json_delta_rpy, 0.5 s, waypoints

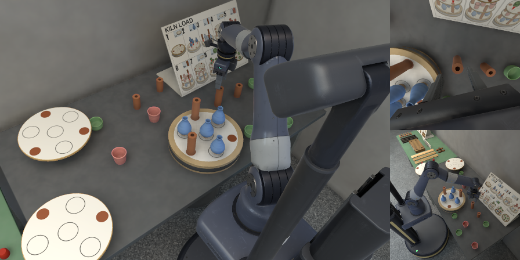R 529 -235 135, 1 1 -100, 48 -88 -1, 54. Base. Camera -151 501 974, 48 -44 -75, -61 -79 7

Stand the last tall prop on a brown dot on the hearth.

{"arm": {"position": {"x": 1.8, "y": -5.1, "z": -58.0}, "rotation": {"roll": -0.5, "pitch": 0.6, "yaw": -0.6}}, "base": {"forward": -0.1, "left": 0.1, "turn_left": 0.0}}
